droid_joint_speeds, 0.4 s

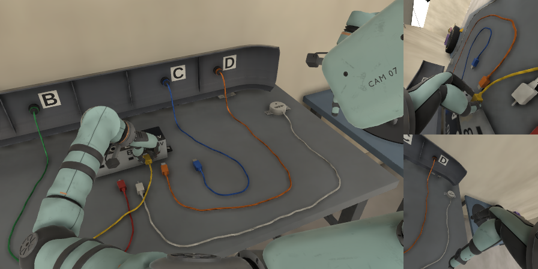R joints 129 65 -90 123 -132 118 -106, 448 -152 254, 0 0 -100, 84 -54 0, 81, tips 13 -10 103, 18 89 104, 3 90 105. L joints 49 52 -21 83 109 -85 -38, 597 268 46, 30 5 -95, -20 98 -2, 6, tips 14 -26 104, 14 -51 105, 5 -38 52. Torso joints 211. Camera -77 255 619, 78 -16 -60, -21 -98 -2

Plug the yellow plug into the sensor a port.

[0.00, -0.01, 0.00, -0.01, 0.00, 0.00, 0.00, 0.00, 0.000, 0.000, 0.000, 0.000, 0.000, 0.000, 0.000, 0.000, 0.000, 0.05, -0.03, 0.00, -0.12, 0.01, -0.02, -0.07, 1.00, 0.007, -0.046, -0.033, 0.013, 0.049, -0.037, 0.000, 0.000, 0.000, 0.000]
